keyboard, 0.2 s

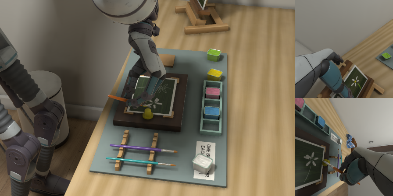R -46 669 829, -50 76 -41, 63 0 -77, 3, tips 22 44 153, 33 68 155, 9 68 154. L 233 558 1443, 0 100 0, -96 0 29, 119, tips 21 13 152, 30 -130 154, 6 -130 154. Camera 781, -1 63 78, 100 1 0

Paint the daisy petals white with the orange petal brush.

R> d9 f6 w10 x3
